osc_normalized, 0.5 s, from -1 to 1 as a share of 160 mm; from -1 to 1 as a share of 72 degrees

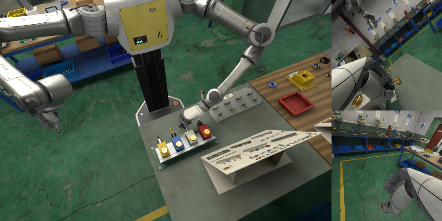R 455 -512 329, 31 -22 -93, -72 -70 -7, 33, tips 15 26 134, 26 75 135, 7 75 135, -11 43 71. L 513 40 73, 9 -30 -95, -6 95 -30, 20, tips 15 -29 134, 26 -65 135, 7 -65 135, -11 -47 60. Base. Camera 904 -131 880, -54 11 -84, 33 94 -9

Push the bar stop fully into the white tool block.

[0.000, 0.000, 0.000, 0.000, 0.000, 0.000, 0.36, 0.000, 0.000, 0.000, 0.000, 0.000, 0.000, 0.000, 0.000, 0.000, 0.000, 0.000, 0.000, 0.023, 0.004, -0.004, 0.000, 0.000, 0.000, 0.90, 0.006, -0.003, 0.000, 0.000, 0.000, 0.000, 0.000, 0.000, 0.000, 0.000, 0.000, 0.000, 0.000, 0.000, 0.000]
